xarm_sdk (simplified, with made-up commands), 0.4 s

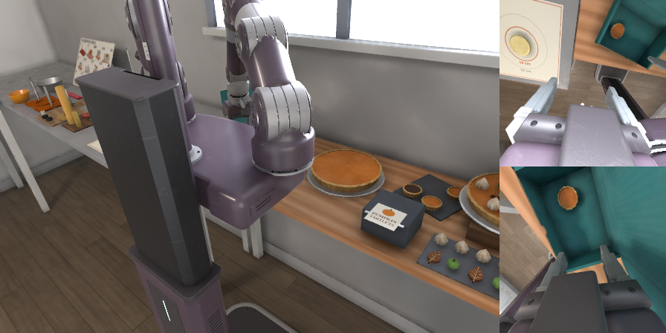R 330 208 130, 8 17 -98, 93 -38 1, 66. L 236 441 282, -1 0 -100, 0 -100 0, 94. Base. Camera -446 -583 675, 61 59 -53, 66 -75 -9
right.set_servo_cartesian([329.7, 207.6, 129.7, 179.7, -10.7, 68.0])
right.set_gripper_position(592)
left.set_servo_cartesian([235.6, 441.2, 282.4, -179.9, 0.3, 0.0])
left.set_gripper_position(850)
base.move(0.0, 0.0, 0.0)

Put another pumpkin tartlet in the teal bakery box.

right.set_servo_cartesian([308.6, 109.1, 129.3, 179.7, -8.5, 68.0])
left.set_servo_cartesian([235.5, 441.1, 282.4, -179.8, 0.2, 0.0])
